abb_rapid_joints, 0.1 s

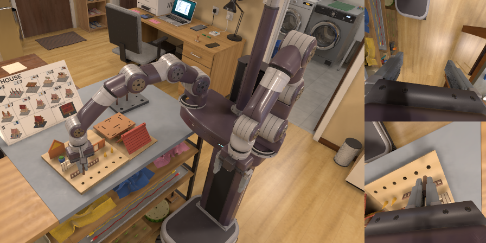R joints 13 56 26 49 0 49 87, 571 -307 99, 0 -1 -100, 99 -16 0, 11. L joints 4 -4 11 134 1 39 -4, 303 204 297, 0 -1 -100, 0 100 -1, 94. Torso joints 834. Base. Camera 903 459 1013, -60 -49 -63, -70 71 11
T_ROB_R: MoveAbsJ [13.0,56.1,25.7,49.2,-0.3,48.7,86.7], vmax, fine, tool0;
T_ROB_R: g_MoveTo 10.7;
T_ROB_L: MoveAbsJ [4.0,-4.2,11.1,133.9,0.5,38.9,-4.4], vmax, fine, tool0;
T_ROB_L: g_MoveTo 94.0;
Set_torso [834.5];
Set_base [0.0,0.0,0.0];

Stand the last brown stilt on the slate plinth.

T_ROB_R: MoveAbsJ [16.9,46.7,31.0,58.1,-0.3,44.5,83.3], vmax, fine, tool0;
T_ROB_R: g_MoveTo 0.0;
Set_base [0.0,0.2,0.0];
